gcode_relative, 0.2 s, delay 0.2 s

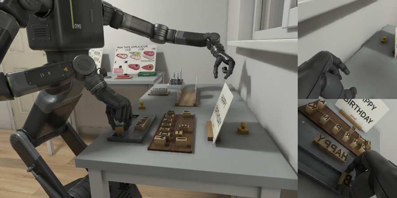R 315 -166 32, 0 -2 -100, 98 17 0, 15, tips 15 26 124, 16 67 125, 7 45 63, -10 43 56, -22 42 51. L 584 320 132, -18 -48 -86, -94 35 0, 19, tips 15 -23 124, 15 -70 125, 6 -44 75, -10 -40 66, -21 -39 60. Base. Camera 674 -733 292, -39 88 -25, 92 40 -4

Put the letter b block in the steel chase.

T1 G91 G1 X0.4 Y-1.3 Z-0.6 A0.0 B0.0 C0.0 S0.0
T1 M100 (thumb) -0.5 -6.1 1.6
T1 M100 (index) -0.7 6.0 2.3
T2 G91 G1 X0.0 Y0.0 Z0.0 A0.0 B0.0 C0.0 S19.0
